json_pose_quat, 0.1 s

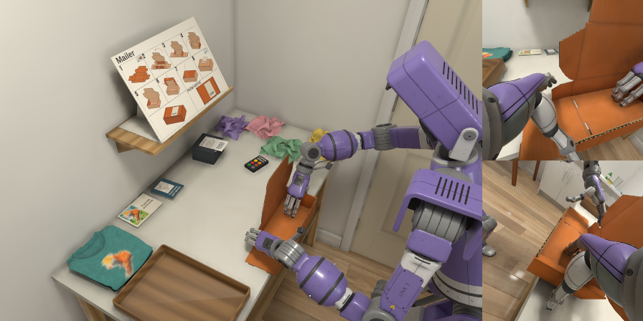R 490 -58 802, 1 -8 -100, -2 100 -8, 96, tips 15 -13 123, 21 106 124, 4 107 125, -13 107 122. L 480 178 825, 4 -57 -82, -100 -5 -2, 96, tips 15 36 106, 21 -130 107, 4 -131 108, -13 -131 105. Base. Camera 142 932 1875, 41 -65 -64, -85 -53 1
{"right": {"position": [0.490, -0.058, 0.802], "rotation": [0.004, -0.012, 0.999, -0.039], "gripper": 0.096, "thumb": [0.015, -0.013, 0.123], "index": [0.021, 0.106, 0.124], "middle": [0.004, 0.107, 0.125], "ring": [-0.013, 0.107, 0.122]}, "left": {"position": [0.480, 0.178, 0.825], "rotation": [0.201, 0.690, -0.659, 0.224], "gripper": 0.096, "thumb": [0.015, 0.036, 0.106], "index": [0.021, -0.130, 0.107], "middle": [0.004, -0.131, 0.108], "ring": [-0.013, -0.131, 0.105]}, "base": [0.000, 0.000, 0.000]}

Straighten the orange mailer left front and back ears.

{"right": {"position": [0.490, -0.059, 0.793], "rotation": [0.001, -0.013, 0.999, -0.051], "index": [0.021, 0.105, 0.124], "middle": [0.004, 0.107, 0.126]}, "left": {"position": [0.481, 0.173, 0.816], "rotation": [0.200, 0.689, -0.659, 0.228], "index": [0.021, -0.129, 0.108], "middle": [0.004, -0.130, 0.109], "ring": [-0.013, -0.131, 0.104]}}
